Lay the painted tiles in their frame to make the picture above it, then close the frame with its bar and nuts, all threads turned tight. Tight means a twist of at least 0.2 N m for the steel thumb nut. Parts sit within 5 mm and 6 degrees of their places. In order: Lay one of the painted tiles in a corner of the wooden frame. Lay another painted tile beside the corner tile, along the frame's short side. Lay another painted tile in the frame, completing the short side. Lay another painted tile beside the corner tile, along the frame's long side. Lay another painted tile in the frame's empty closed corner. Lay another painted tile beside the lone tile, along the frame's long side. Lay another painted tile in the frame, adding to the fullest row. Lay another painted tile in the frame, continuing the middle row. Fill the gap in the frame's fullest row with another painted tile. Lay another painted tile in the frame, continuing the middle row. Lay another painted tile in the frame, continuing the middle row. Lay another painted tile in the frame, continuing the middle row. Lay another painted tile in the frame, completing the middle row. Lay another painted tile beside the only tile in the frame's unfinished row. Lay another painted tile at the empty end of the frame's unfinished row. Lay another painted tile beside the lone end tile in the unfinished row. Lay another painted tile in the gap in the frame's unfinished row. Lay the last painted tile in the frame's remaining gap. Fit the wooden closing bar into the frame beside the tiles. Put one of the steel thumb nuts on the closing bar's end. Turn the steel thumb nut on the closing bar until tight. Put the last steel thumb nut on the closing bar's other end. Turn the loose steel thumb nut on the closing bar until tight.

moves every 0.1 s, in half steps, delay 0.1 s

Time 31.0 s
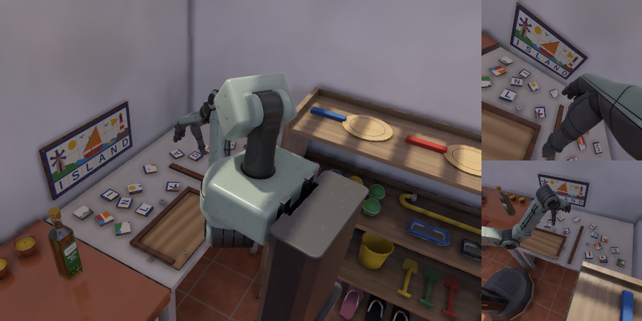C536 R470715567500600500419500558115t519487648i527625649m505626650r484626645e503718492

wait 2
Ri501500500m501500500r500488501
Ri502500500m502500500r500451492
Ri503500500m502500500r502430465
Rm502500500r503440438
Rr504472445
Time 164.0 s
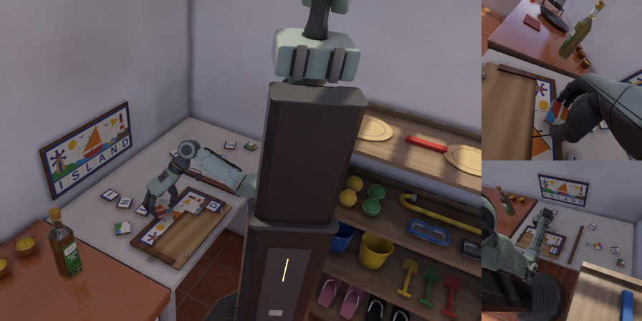C536 R450765527499600501420499440051t520520648i531590650m508590650r486552567e549725513

R572526500500450497500
R557526500498460496500
R537522499498474496500
R518516500500486497500
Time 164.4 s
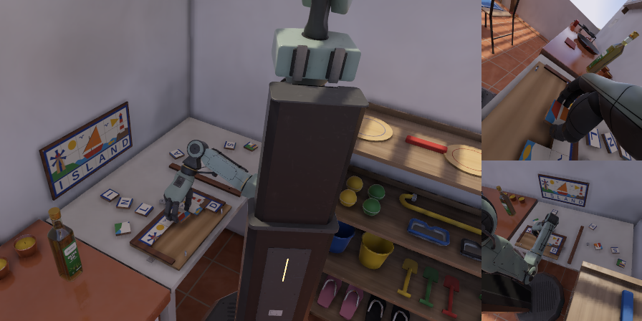C536 R466770527498600500447499415051t520520648i531590650m508590650r486552567e552725512

R507508501500494497500
hold
hold
hold
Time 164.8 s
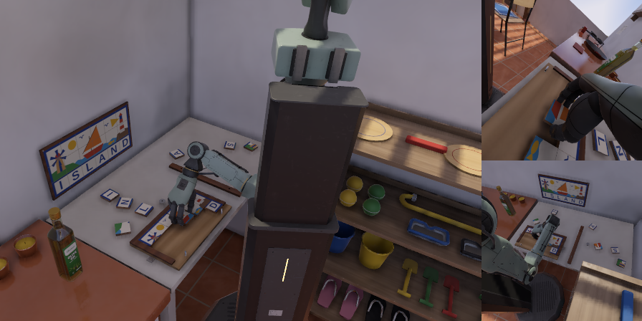C536 R469772526500600500453499412051t520520648i531590650m508590650r486552567e552725512

hold
R500512500501500498500
R499524502501502498500
R497522503
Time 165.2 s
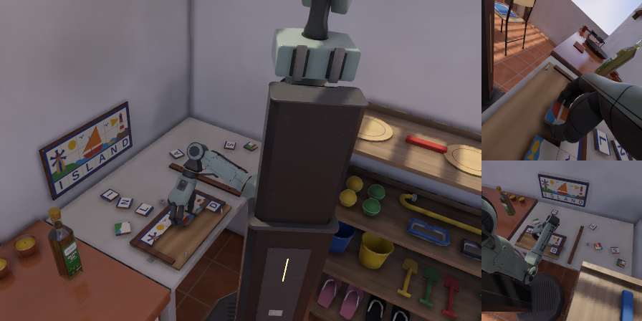C536 R469774527501600500453500412051t520520648i531590650m508590650r486552567e552725512

R497518503t502510499i499495499m499494498
R499512502t500503500i500498500m500498500
R497506500t500499500i500501500m500501500
hold
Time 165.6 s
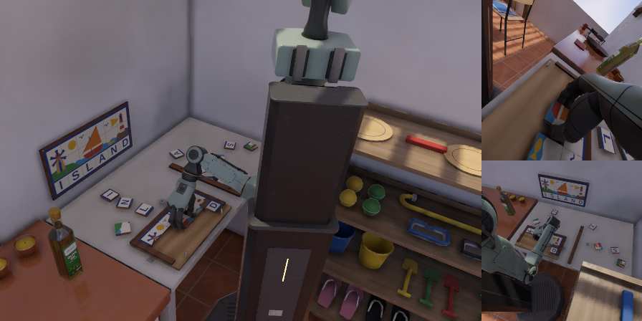C536 R468778527501600500452500412052t520518649i531590650m508590650r486552567e551725512

R500500500503500500500i500501500m500502500
R498494499512500495500t499500500i500501500m500502500
R498488496520500488500t500498500i500503500m500504500
R498488499523500488500t500496500i500506500m500506500r500498503
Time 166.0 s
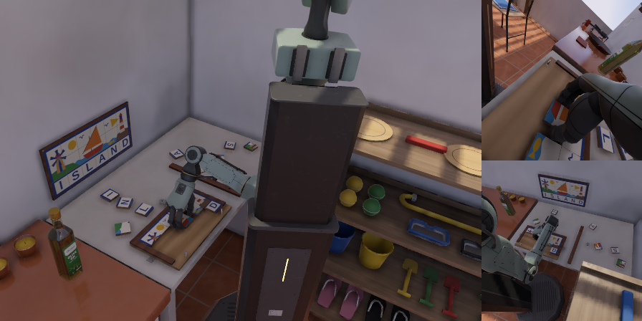C536 R468777527503600506453507412055t520517649i531592650m508592650r486552567e551725512

R503492505519500490500t500498500i500505500r500497507
R510496516512500492500m500502500r500497508
R514498524505500497500r500498507
R512498523r500500505
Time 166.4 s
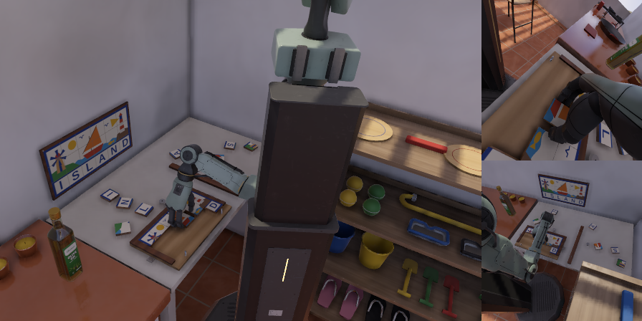C536 R469775530510598518454521414063t520515649i531597650m508597650r486549575e550725512

R510500516r500500504
R505500509
R502500507
R502500504
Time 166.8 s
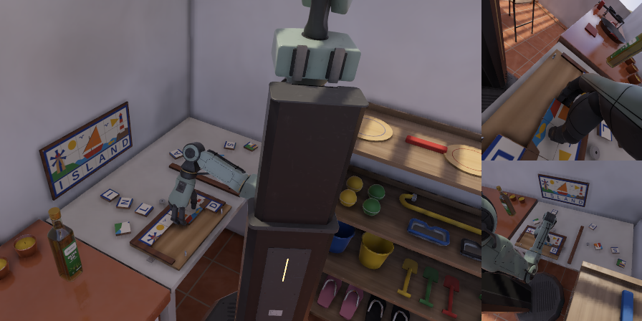C536 R471775533510598518454521414063t520515649i531597650m508597650r486548579e551725512

hold
Ri499499500
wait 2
R497500495
R495498491t500498500i500501500m499501499
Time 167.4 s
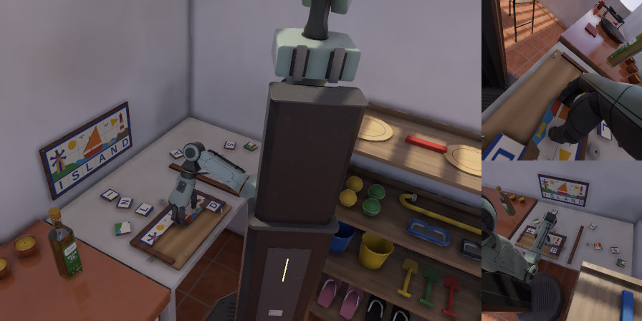C536 R471775533510598518454521414063t520515649i530597650m508597650r486548579e551725513

R497492495i500502500m500502500
R498484499m500502500
R502476504496500502500
R504470511493502505500
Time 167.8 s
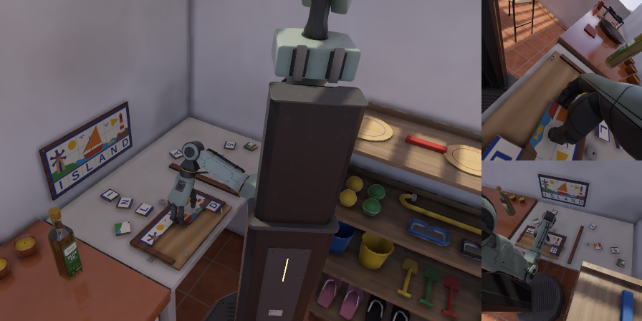C536 R471773532510598518454521414066t520513649i530599650m508599650r486548579e550725513

R507468532489508507500
R514472553485514509500
R519482575484520510500
R523492592485524509500
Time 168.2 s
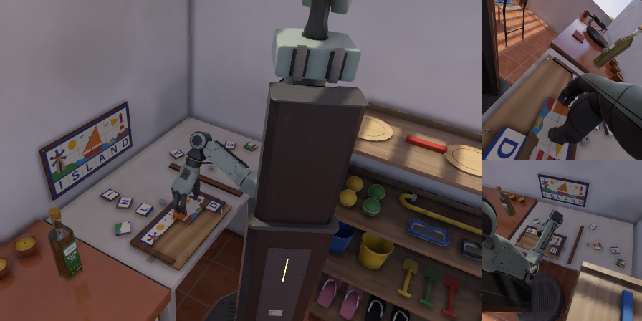C536 R473766541505600508446509416066t520513649i530599650m508599650r486548579e550725514

R526496601489526507500
R526500607495528506500
R526500610497530503500
R528500608501530498500
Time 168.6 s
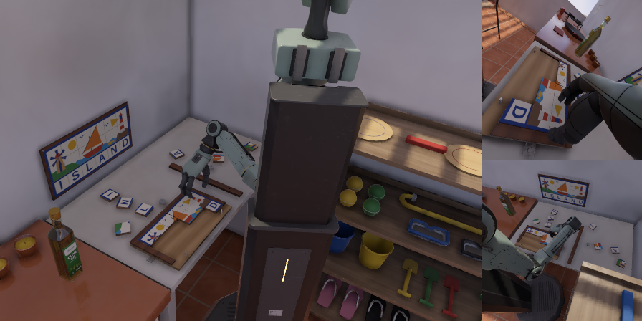C536 R478766563499600499429499429066t520513649i530599650m508599650r486548580e548724520

R526500610503530497500
R525502608501530498500
R525500608503530500500
R525500608504530498500
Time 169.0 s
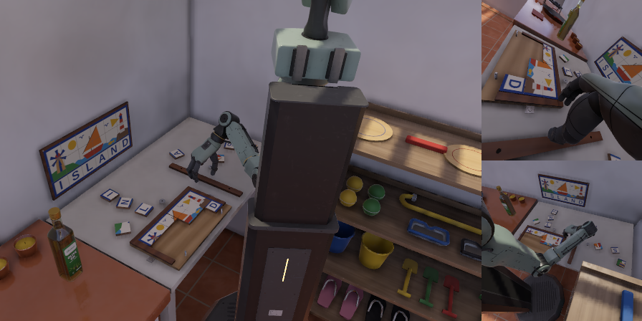C536 R484766587499600499415499447066t520513649i530599650m508599650r486548580e545722531

R526500610501530498500
R526500610501528498500
R526504610503530500500
R525508608504530498500
